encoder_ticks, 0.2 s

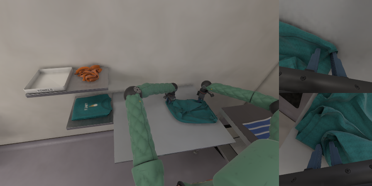R joints 97 49 -112 84 -84 74 158, 885 -390 27, 0 0 -100, -83 56 0, 20. L joints 101 10 -120 74 104 -63 -10, 909 -78 18, 10 0 -100, 93 34 9, 26. Torso joints 611. Base. Camera 33 324 966, 73 -9 -67, -10 -99 2
3155,2600,778,3005,1098,2891,3844,20,3193,2157,685,2893,3226,1329,1939,26,611,0,0,2048

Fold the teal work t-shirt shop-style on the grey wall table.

3154,2599,778,3001,1099,2891,3841,15,3193,2157,682,2895,3220,1333,1943,19,610,0,0,2048
